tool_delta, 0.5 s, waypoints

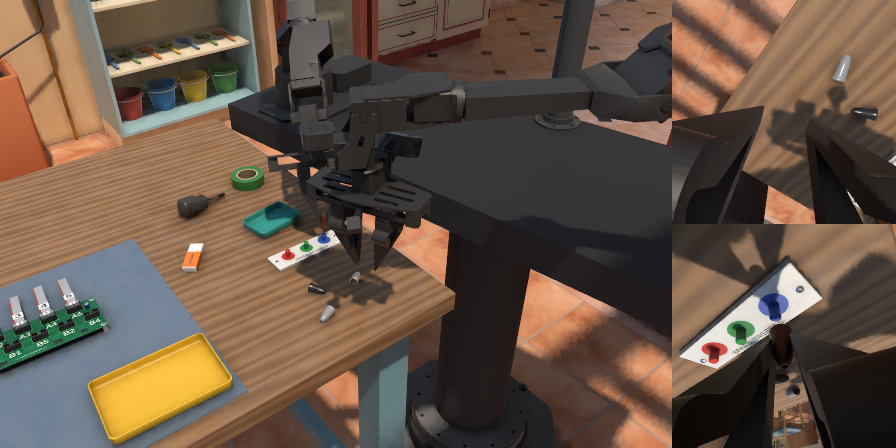R -40 524 780, 9 87 -48, 99 -1 15, 10. L 24 471 604, 2 100 0, -85 2 52, 27. Camera 575, -2 57 82, 100 4 0

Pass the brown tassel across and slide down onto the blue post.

R503499507500500500490 L500500500500500500500
